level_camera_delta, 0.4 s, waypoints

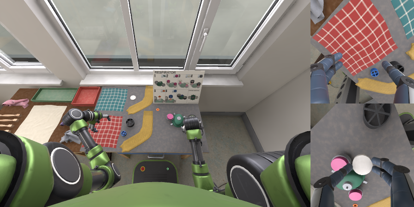R 236 794 294, -1 100 0, -51 0 -86, 43, tips 0 -31 145, 12 29 146, -12 30 146. L -380 749 301, 0 100 0, 71 0 71, 93, tips 0 56 145, 12 -54 146, -12 -54 146. Base. Head 0 57. Camera 1633, 0 84 54, 100 0 0

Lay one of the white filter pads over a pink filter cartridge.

R523504553500500500484t500504500i500499500m500497499 L500500500500500500501t500500500i500500500m500500500 B500500500
